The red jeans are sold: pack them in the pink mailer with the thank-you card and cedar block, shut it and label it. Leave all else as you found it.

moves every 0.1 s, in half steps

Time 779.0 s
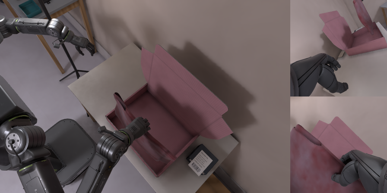C566 R505695302518597519568474568020t513523604i518556605m504555605r490556602l477557592e445684216 L433732414522597488404524512045t513489604i518432605m503431605r490431602l478432594e327703429

L506510495536532487500
L506510495537530489500i500501500m500501500r500502500
L506510495537530489500t500499500l500499499
L506510495537530489500t500497500i500501500
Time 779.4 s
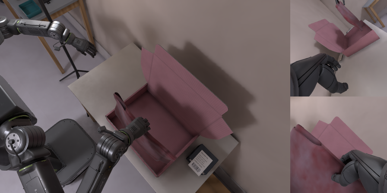C566 R505695302518597519568474568020t513523604i518556605m504555605r490556602l477557592e445684216 L435734414529596504410526534044t513489604i518433605m503432605r490432602l477431592e328703429

L504510496534532488500t500499500m500501500l500501500
L504512496534532488500t500498500i500502500e505496502
L504512496534532488500t500500501i500501500m500501500
L505512497536532487500t500499500m500501500r500501500l500501500
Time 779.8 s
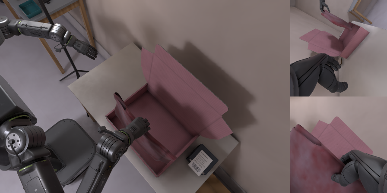C566 R505695302518597519568474568020t513523604i518556605m504555605r490556602l477557592e445684216 L437736414539590519421522558041t513487604i517434605m504433605r490433602l477431592e329703429

L505512497536532487500
L505508497530526489500
L501506497
Lt500501500
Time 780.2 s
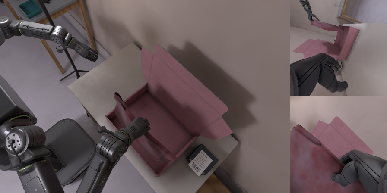C566 R505695302518597519568474568020t513523604i518556605m504555605r490556602l477557592e445684216 L439738413547584527432515572040t513486604i517434605m504434605r490434602l477432592e330703429

hold
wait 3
R496492500 L496496502
R495492503 L495496503
hold
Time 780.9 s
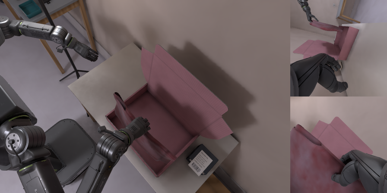C566 R505695302518597519568474568020t513523604i518556605m504555605r490556602l477557592e446684216 L439738414548583528433514573040t513487604i517434605m504434605r490434602l477432592e330703429

hold
hold
hold
R495522498 L505502488
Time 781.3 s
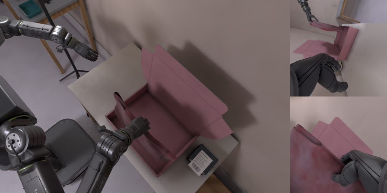C566 R505695302518597519568474568020t513523604i518556605m504555605r490556602l477557592e446684217 L439738414548583528433514573040t513487604i517434605m504434605r490434602l477432592e330703429

R492550497 L516506479
R492572497 L523508471
R493578499e479510490 L526508467
R496578502e489508496 L526508467
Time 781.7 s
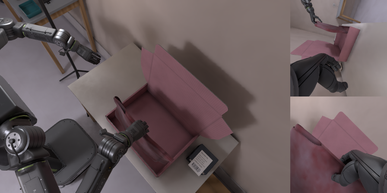C566 R505708302518597519568474568020t513523604i518556605m504555605r490556602l477557592e442685215 L443739409548583528433514573040t513487604i517434605m504434605r490434602l477432592e334705429

R498578505498500501500e497506499 L526510467t500499500i500501500r500501500
R505574511e512498507 L526510467m500501500
R512572514496500502500e524494513 L526510467
R520570522496500502500t500537481l502496499e537494520 L526510467
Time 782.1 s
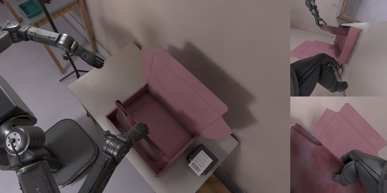C566 R507721304517597517569475568020t513523604i518556605m504555605r490556602l477557592e443685215 L448741403548583528433514573039t513486604i517435605m504435605r490434602l477432592e340708427

R524568526497500504500 L526508467i500501500l500501500
R528568531496500504500 L526508467
R533568535494500505500 L526508467
R538580537492500506500l501497499 L529510468
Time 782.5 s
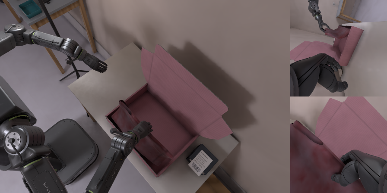C566 R512733309514598515569479569020t513523604i518556605m504555605r490556602l477557592e452683220 L453743398548583528433514573038t513486604i517436606m504435605r490434602l477433592e346711425

R544574539494500505500 L531510467
R544572539494500505500 L528508466
R543568541492500506500 L526508467
R544566543492500506500 L525508465
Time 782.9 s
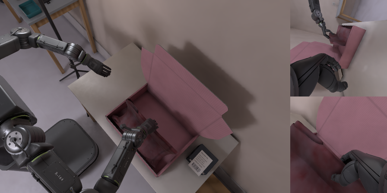C566 R520746316510599511570485570020t513523604i518556605m504555605r490556602l477557591e464679231 L458745392548583528433514573038t513486604i517436606m504435605r490434602l477433592e352713422

R545564545490500507500e566494588 L526508467r500501500l500501500e522512487
R546560544490502507500e560500591 L526508467t500499500m500501500
R544562543490502507500e551508591 L526508467
R543558541492500506500e543514586 L528508466
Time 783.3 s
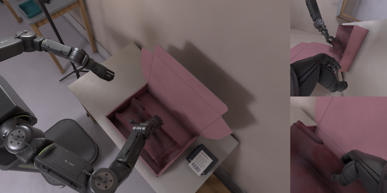C566 R528757323505600506571492570020t513523604i518556605m504555605r490556602l477557591e475678246 L463746387548583528433514573037t513486604i517436606m504436605r490435602l477434592e357715419

R539556539492500506500 L526510467i500501500
R536554538492500506500 L526510467
R533550535491500504500 L526508467
R523532524 L526508467
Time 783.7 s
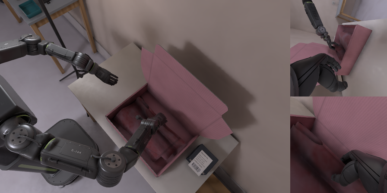C566 R533766328500600502571498571020t513523604i518556605m504555605r490556602l477557591e481681260 L467748382548583528433514573037t513486604i517437606m504436605r490435602l477434592e363717415

R511512513496500500500 L526508467
R502498504 L526508467
L526506467
L518504478
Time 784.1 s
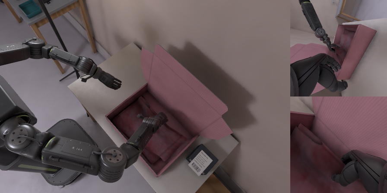C566 R535768330500600500571500571020t513523604i518556605m504555605r490556602l477557591e482681264 L473750376548583528433514573037t513486604i517437606m504436605r490435602l477434592e368718411

hold
hold
hold
R501498502t499534483i499485495m501491497l501498500 L511502486
R504502503t498524491i499491497m501494498r500497500 L525506470
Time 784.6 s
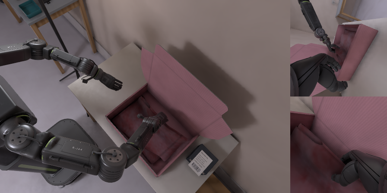C566 R535768330500600500571500571020t513523604i517556605m504555605r490556602l477558591e482681264 L474750375548583528433514573037t513486604i517437606m504436605r490435602l477434592e370719409

R505504506t499508498i500497499m500498499r500499500l500499500 L535510458
R505504506t500499500i501500500m499500500r500501500l500500499 L540510454
R505504506i501501500m499501500l500501500 L540510454
R507506505t500501500m500501500r500502500 L539512456
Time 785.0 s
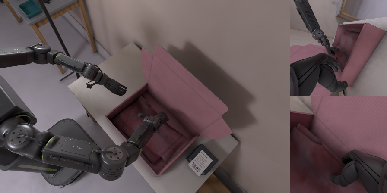C566 R536768331500600500571500571024t514520605i518557605m503556605r490556602l477558591e482682266 L481752367548583528433514573037t513486604i517437606m504436605r490435602l477434592e377719403

R505506506t499501500i500502500m500502500r500502500l500502500 L535516458
R505506506t499497499i500505500m500505500r500505500l500505500 L531522463
R506506508t499491499i500511501m500510500r500510500l499510500 L524532468
R510508511t499495500i500505501m500504500r500504500l500505500 L519540475e523500471
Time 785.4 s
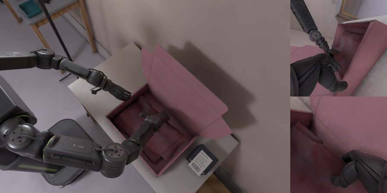C566 R537769332500600500571500571030t513517604i518560605m503560605r490560603l477562591e482683268 L486755361548583528433514573037t513486604i517437606m504436605r490435602l477434592e383720396

R511510513t499492500i500508500m500506500r500506500l500506500 L512548483e520496481
R512510516t500498500l500503500 L506552490e519490488
R512512516t500493500i500510500m500509500r500508500l500508500 L502556495e515492490
R515512517t500499500i500504500m500503500r500503500l500503500 L499552498t500498500i500503500m500503500r500503500l500504500e513492491
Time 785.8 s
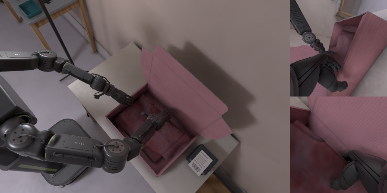C566 R540771334500600500571500571046t513510604i518570605m503567605r490567603l477570592e483685272 L489764359548583528433514573037t513486604i517437606m504436605r490435602l477434592e386720393

R515512517500500500500t500494500i500507500m500507500r500507499l500504500 L497536499t500495500i500506500m500505500r500505500l500506500e510494493
R515510517t500498500i500502500m500503500r500503499l501500500 Lm500505500l500506500
R515508517t500494500i500506500m500507500r500507500l501504499 Lt500496500i500506500m500505500r500505500l500506500
R514504515t500497500i500501500m500503500r500503500l500503499 Lt500496500i500506500m500505500r500505500l500505500
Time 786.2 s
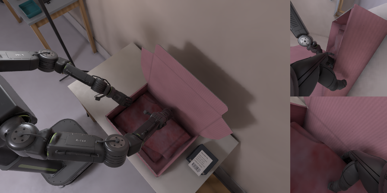C566 R543774338499600500571500571059t512504604i518577605m503574605r489575602l478576591e483689277 L489770358548583528433514573026t513481604i517443606m504441605r490440602l476441592e386719392

R506480508t500493500i500504500m500505500r500505500l499506497 Lt500496500i500506500m500505500r499505500l501505500
R494452496i500502500l499502499 Lt500496500i500506500m500505500r499505500l501505500
R479438484t500494500i500505500m500506499r500505500l499504498 Lt500496500i500506500m500505500r500505500l500505500
R465442470502502499500t500498500i500502500l499503499 Lt500496500i500506500m500505500r500505500l500505500
